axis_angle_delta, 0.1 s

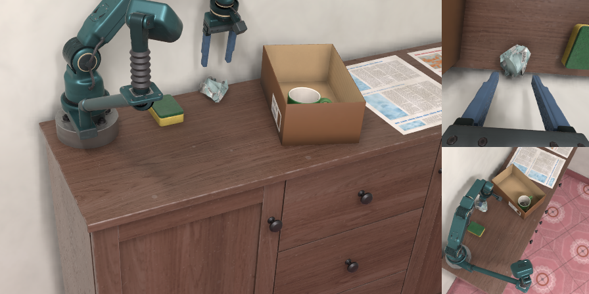R 353 31 116, 1 20 -98, -100 2 0, 55. Camera -336 -1375 912, 37 74 -56, 90 -43 4

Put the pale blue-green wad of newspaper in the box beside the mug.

position: 0.0 0.6 -2.7; rotation: 0.00 0.00 1.00 4.6; gripper: 7.7
